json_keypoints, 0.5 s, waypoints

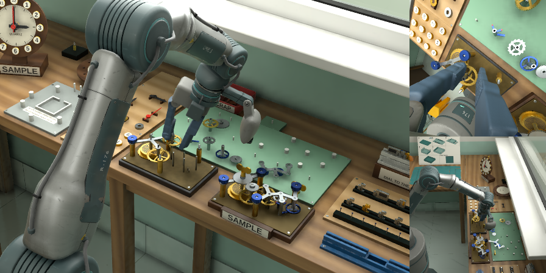R 583 -26 54, -1 33 -94, 6 -94 -33, 25. Base. Camera -617 -439 934, 79 24 -56, 32 -95 5
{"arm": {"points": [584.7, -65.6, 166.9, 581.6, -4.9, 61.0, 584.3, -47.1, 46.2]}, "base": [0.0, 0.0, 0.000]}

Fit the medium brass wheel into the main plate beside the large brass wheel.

{"arm": {"points": [584.2, -64.6, 160.3, 581.2, -7.6, 53.1, 583.5, -42.5, 40.9]}, "base": [0.0, -0.1, 0.000]}
